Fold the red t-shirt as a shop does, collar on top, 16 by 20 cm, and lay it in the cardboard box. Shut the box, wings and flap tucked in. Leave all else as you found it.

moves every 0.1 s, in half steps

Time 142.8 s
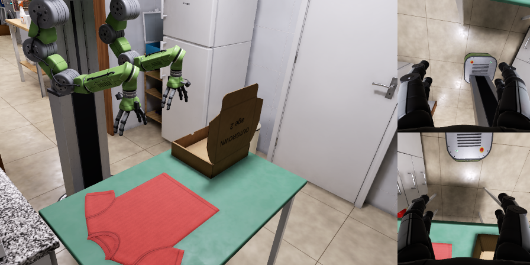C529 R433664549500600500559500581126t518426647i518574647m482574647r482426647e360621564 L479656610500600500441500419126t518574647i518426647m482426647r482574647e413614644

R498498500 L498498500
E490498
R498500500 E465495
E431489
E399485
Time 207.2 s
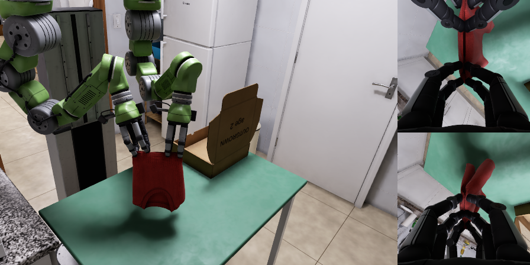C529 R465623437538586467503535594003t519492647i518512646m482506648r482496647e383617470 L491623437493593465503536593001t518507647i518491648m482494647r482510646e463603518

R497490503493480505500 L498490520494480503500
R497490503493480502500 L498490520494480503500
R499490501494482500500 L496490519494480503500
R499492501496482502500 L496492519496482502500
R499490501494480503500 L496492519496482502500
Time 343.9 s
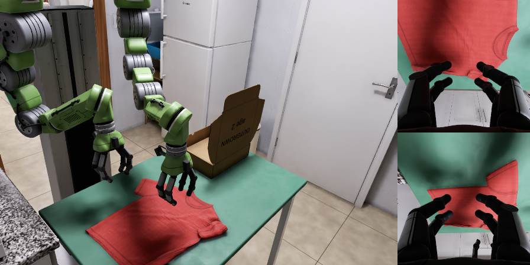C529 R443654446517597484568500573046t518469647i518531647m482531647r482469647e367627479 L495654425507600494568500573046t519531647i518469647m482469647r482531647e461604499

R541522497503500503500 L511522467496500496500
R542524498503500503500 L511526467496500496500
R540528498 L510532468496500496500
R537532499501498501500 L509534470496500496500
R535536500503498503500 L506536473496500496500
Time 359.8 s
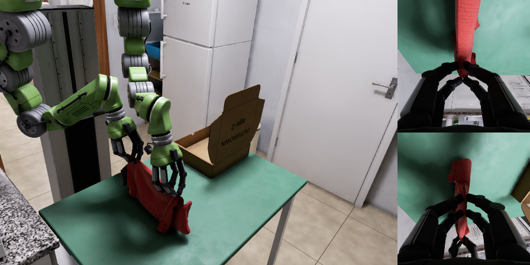C529 R453647460531595491566485574001t518494647i518511647m482509648r482493648e368625478 L492648422525594477568500574001t518505648i518488647m482491649r482506649e453607508

R482520484 L482520484
R482520484500500500500 L482518484
R481520482501500501500 L482520484500500500500
R479520481 L482520484
R479522481 L481518482
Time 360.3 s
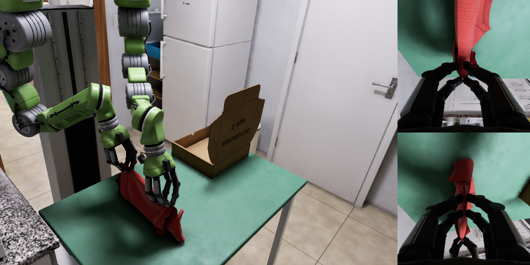C529 R448652454531595492566485574001t518494647i518511647m482509648r482493648e363626480 L487654417525594478568500574001t518505648i518488647m482491649r482506649e452607505

R481520482500500500500 L481520482
R479520481501500501500 L482520484
R479520481 L481520482
R479522481 L481520482
R481522482500500500500 L481520482
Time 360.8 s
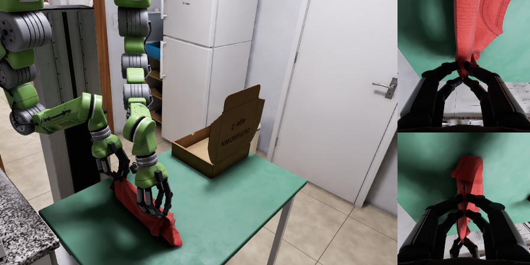C529 R444658449530595493566485574001t518494647i518511647m482509648r482493648e359627483 L483659412525594478568500574001t518505648i518488647m482491649r482506649e450607502

R480522484 L481520482
R478520482 L480520484
R479520481499500501500 L480518484
R480520484 L481520485
R480520484 L482518484
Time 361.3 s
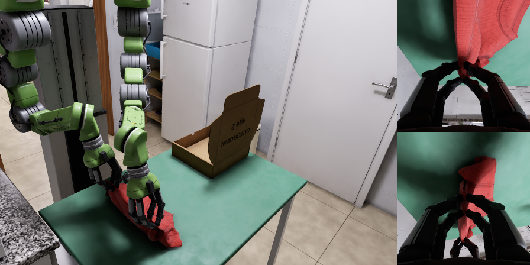C529 R438664444530595493566485574001t518494647i518511647m482509648r482493648e357627487 L477665407525594478568500574001t518505648i518488647m482491649r482506649e449606497

R480520484 L480520484
R480520484500500503500 L480518484
R480518484 L481518485
R480518484 L481516485
R481518485 L482518487
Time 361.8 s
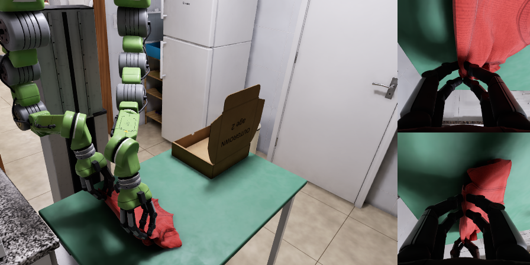C529 R432670439529596493566485574001t518494647i518511647m482509648r482493648e356627490 L472670402525594478568500574001t518505648i518488647m482491649r482506649e447604493

R481518485 L484516485499500501500
R482516487499500501500 L484516485
R482516487 L484516488
R482516487 L484516488501500501500
R484516488499500501500 L485514489
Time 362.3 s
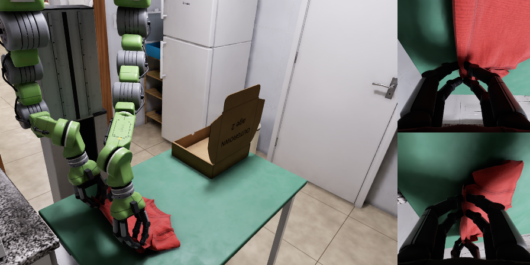C529 R428674435528596493566486574001t518494647i518511647m482509648r482493648e357627493 L468675398524595478568500574001t518505648i518488647m482491649r482506649e445601487

R485516489499500504500 L485512489
R485514489 L485514489
R485512489 L487512491
R487512491497502503500 L487512491
R488512492 L488512492500500503500
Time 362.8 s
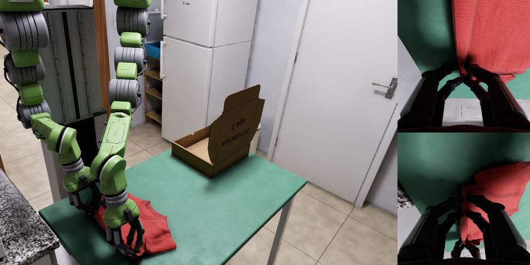C529 R424679431525596492567489573001t518494647i518511647m482509648r482493648e358627494 L464680394524595479568500574001t518505648i518488647m482491649r482506649e444596482

R488510492499500501500 L490510493
R490510493 L490508493
R490510496499500501500 L491506495
L496502499
R497500500 L497500503
